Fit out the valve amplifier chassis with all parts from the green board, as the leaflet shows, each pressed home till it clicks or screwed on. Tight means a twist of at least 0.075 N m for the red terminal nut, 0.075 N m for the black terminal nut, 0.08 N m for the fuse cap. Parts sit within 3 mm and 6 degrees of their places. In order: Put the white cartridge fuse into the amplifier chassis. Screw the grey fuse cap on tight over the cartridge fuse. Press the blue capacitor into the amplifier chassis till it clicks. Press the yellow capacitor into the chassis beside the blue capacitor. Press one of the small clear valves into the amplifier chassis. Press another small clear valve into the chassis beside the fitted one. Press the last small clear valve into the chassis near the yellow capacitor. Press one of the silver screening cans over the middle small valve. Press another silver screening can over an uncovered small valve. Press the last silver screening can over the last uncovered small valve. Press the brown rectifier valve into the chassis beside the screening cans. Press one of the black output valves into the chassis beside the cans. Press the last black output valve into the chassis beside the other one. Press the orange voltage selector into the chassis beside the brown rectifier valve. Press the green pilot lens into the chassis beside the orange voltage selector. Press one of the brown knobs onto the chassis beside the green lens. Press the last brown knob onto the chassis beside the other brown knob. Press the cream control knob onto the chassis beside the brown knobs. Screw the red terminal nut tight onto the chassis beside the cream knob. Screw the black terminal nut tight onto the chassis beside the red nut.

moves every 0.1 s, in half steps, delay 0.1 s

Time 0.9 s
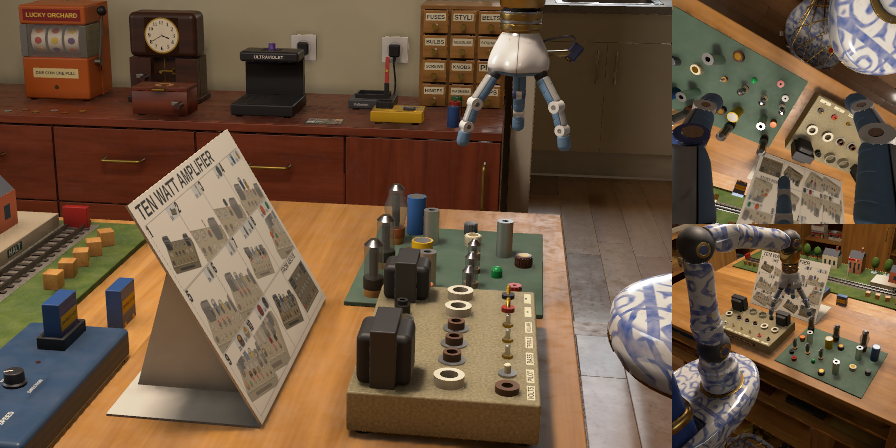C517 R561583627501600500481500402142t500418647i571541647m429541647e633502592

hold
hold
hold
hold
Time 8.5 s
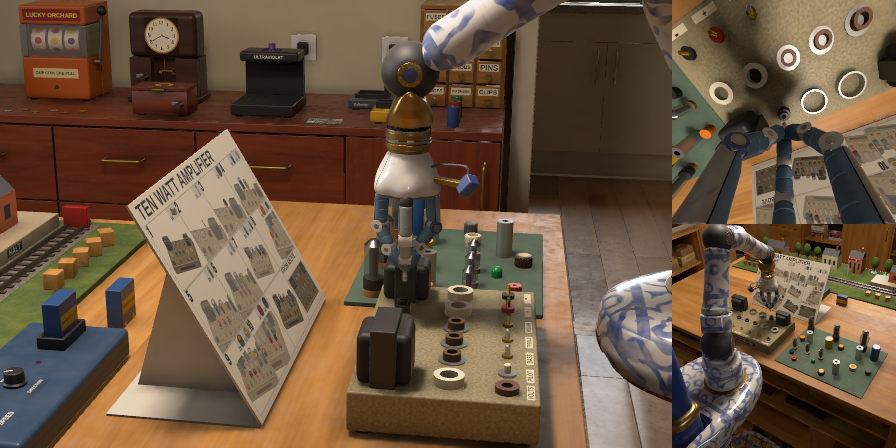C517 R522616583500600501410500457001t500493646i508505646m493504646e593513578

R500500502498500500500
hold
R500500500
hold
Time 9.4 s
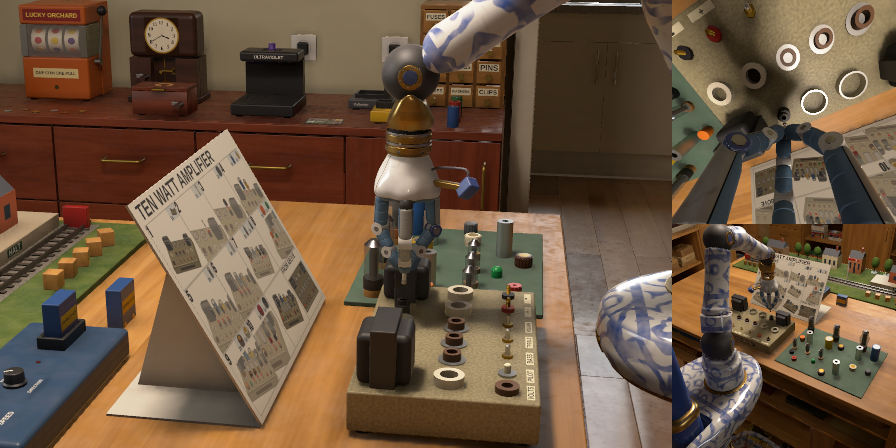C517 R522616583500600500410500457001t500492647i508505646m492504646e593513578

R499506502
R497508505
R499510502
R500510500
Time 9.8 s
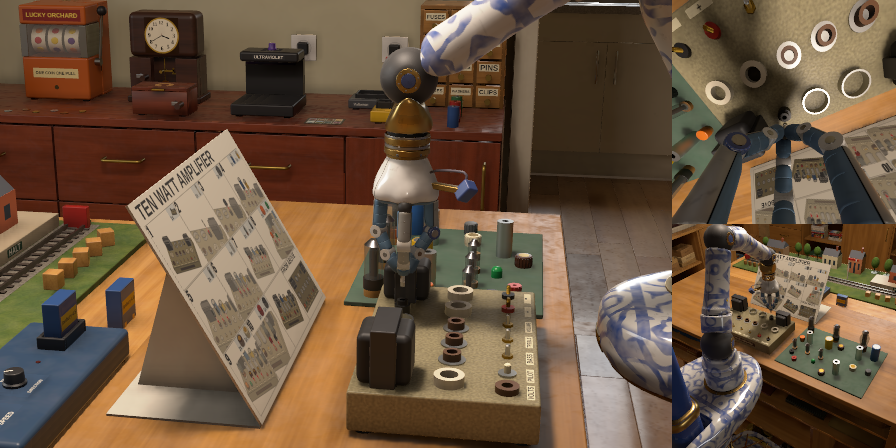C517 R522618584500600500410500457001t500492647i508505646m492504646e592514579

R500510500
R500510500
R500512500
R500512500
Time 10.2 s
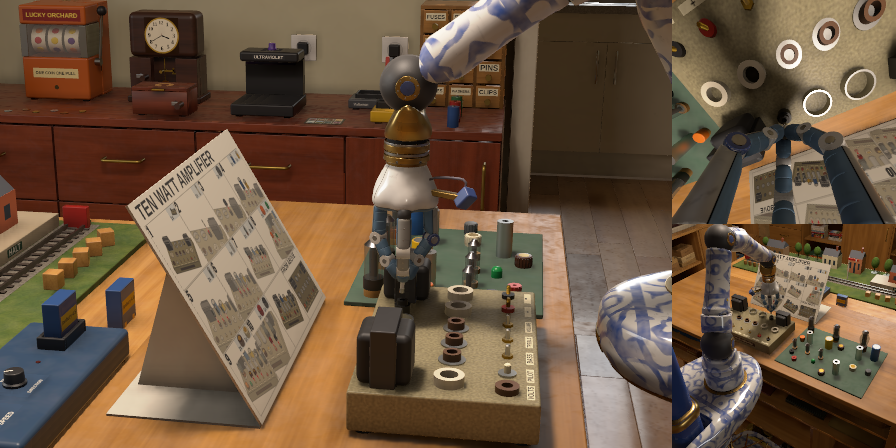C517 R522620584500600500410500457001t500492647i508505646m492504646e591515578

R500510502
R500510502
R500510500
R500510500
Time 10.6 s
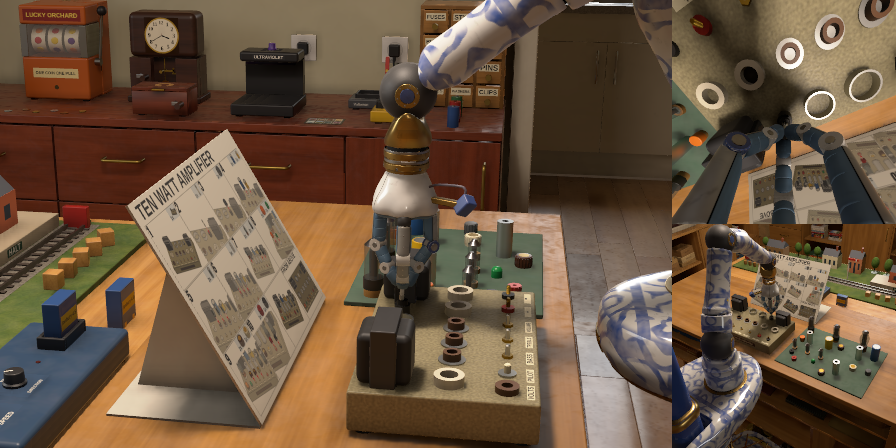C517 R522623584500600500410500457001t500492647i508505646m492504646e590515578

R500510500
R500510500t501510494m513494492
R500510500
R500510500
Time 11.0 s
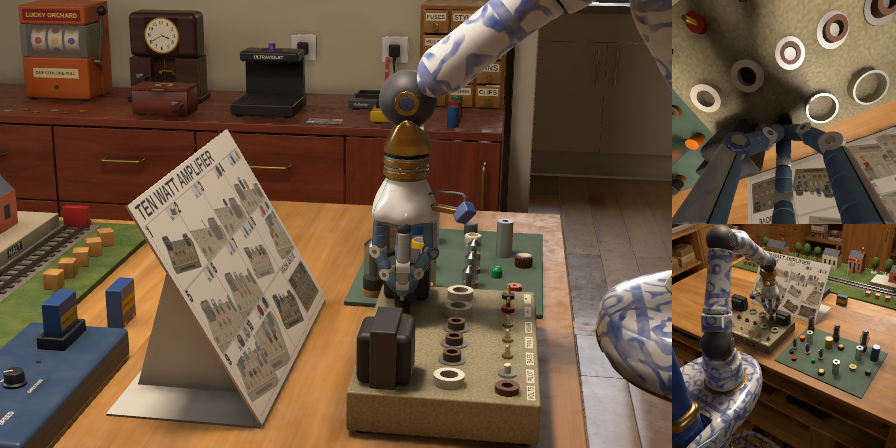C517 R522625584500600500410500457001t500492646i508505646m493504646e589516578

R500510500
R500510500
R500510500
R500510500
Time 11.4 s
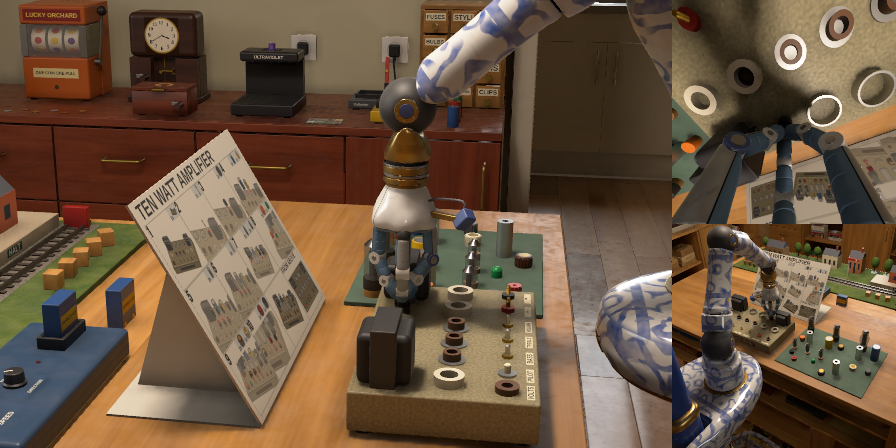C517 R522627584500600500410500457001t500492646i508504645m493504646e588517578

R500498500
hold
R500500500
hold
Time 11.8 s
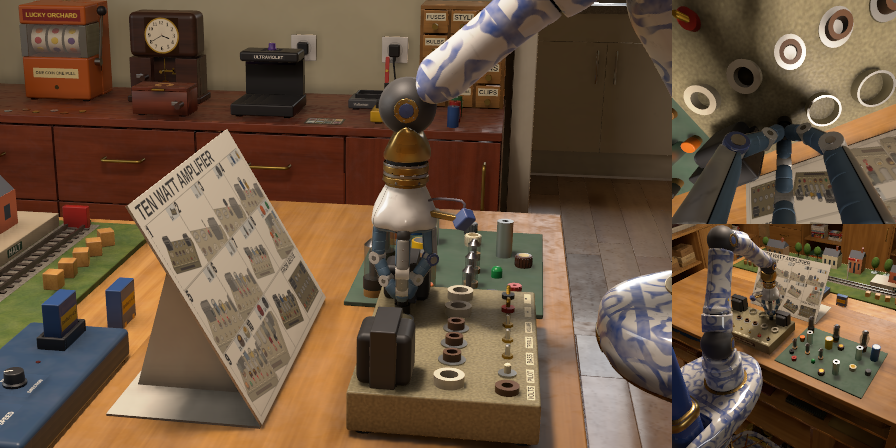C517 R522627584500600500410500457001t500492646i508505645m493504646e588517578

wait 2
Rt500505497i493496496m507496495
Rt500501500i499500500m501500500
Rt500499500i501500500m499500500
Rt500499500i501501500m499501500
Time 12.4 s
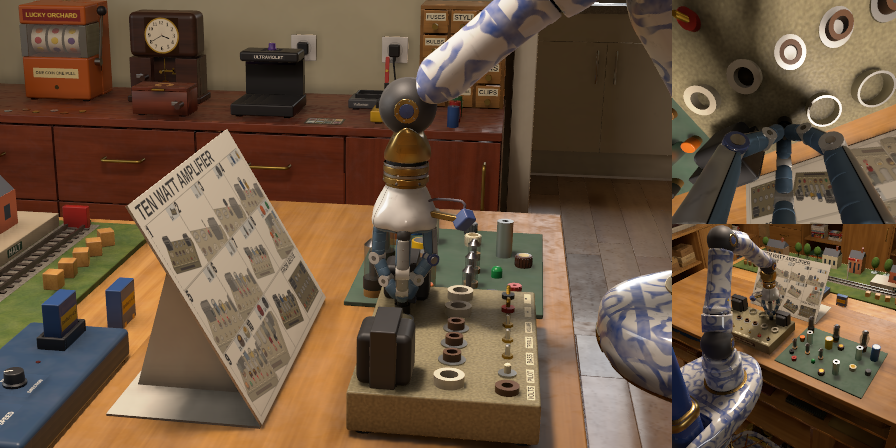C517 R522627584500600500410500457003t500491647i508505646m491505647e588517578

Rt500498499i502501499m499501499
Rt500498500i502501500m498501500
Rt500497500i503502500m497502500
Rt500497500
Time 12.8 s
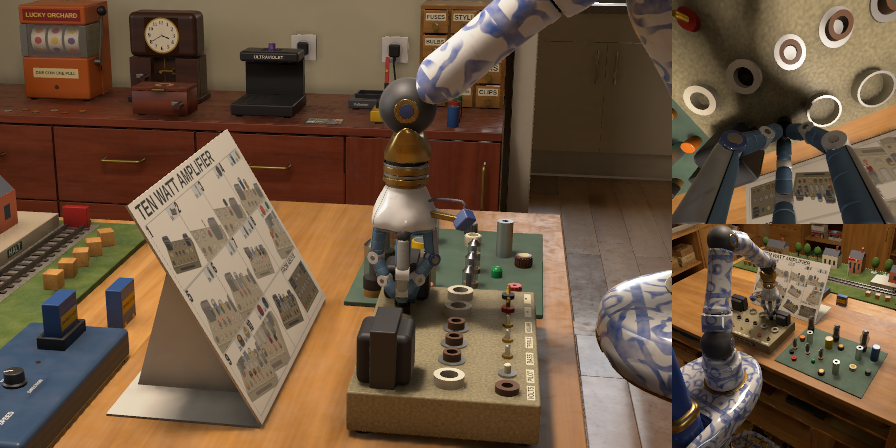C517 R522627584500600500410500457007t500489646i510506645m490506646e588517578

Rt500497500i501501501
Ri501500501
R500498500
R500496500
R500492500
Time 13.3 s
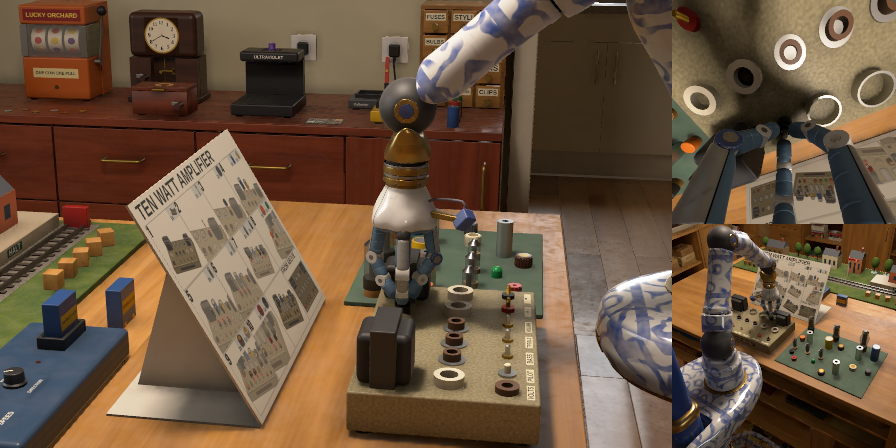C517 R522627584500600500410500457013t500486646i513507647m488507646e588516578

R500484502
R500470502
R501452504
R506442519500498500500t500495500i504503500m495503500
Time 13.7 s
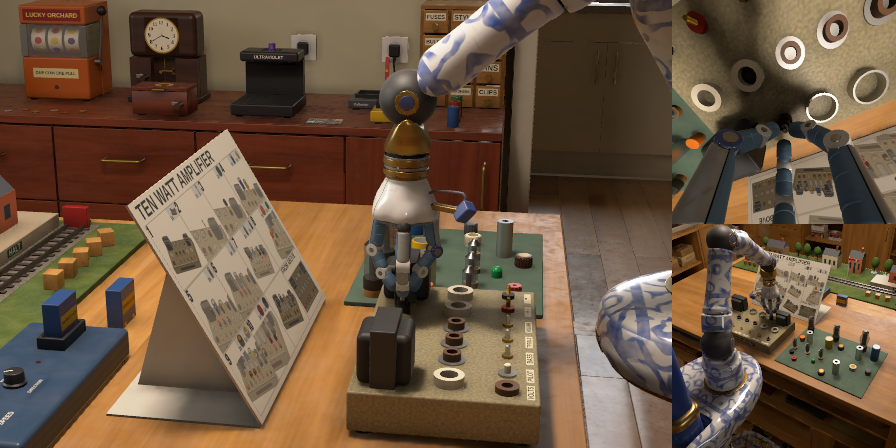C517 R522622584500600500410499457013t500485646i513507647m488507646e591514579

R515438546500490500500t500490500i508505500m491505500
R523452571502484500500
R527482588501480498500
R528504596500478498500
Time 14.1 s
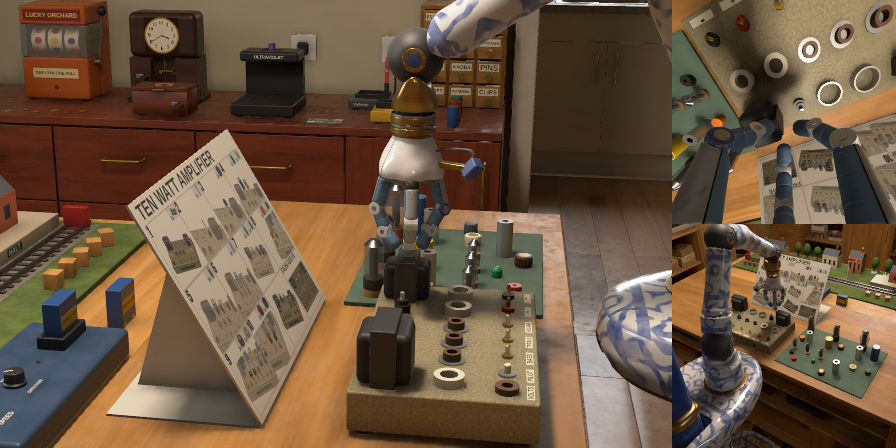C517 R526611595499600500414499449030t500476646i520511646m480512646e598510585

R529512600500478500500
R531516600502478500500
R529516598502478500500
R529516598502478500500
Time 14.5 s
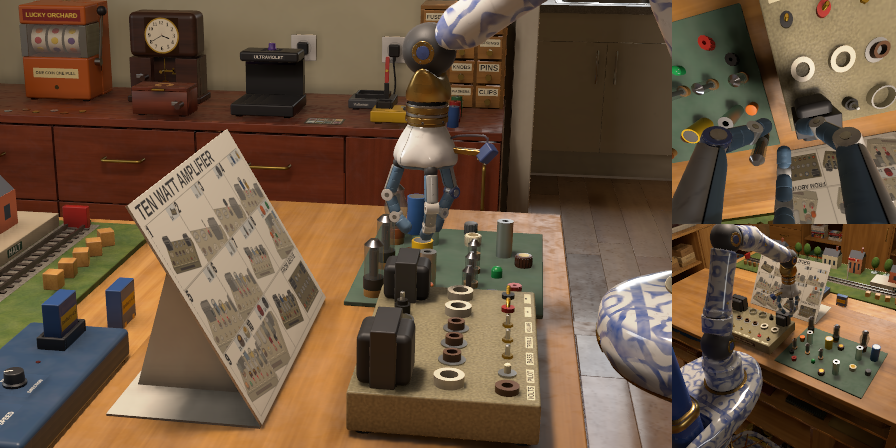C517 R532614617500600500424500435033t500476646i521512647m479512646e598510592

R529516600502478500500
R529516598502478500500
R528516596502478500500
R531516598502478500500e483512535
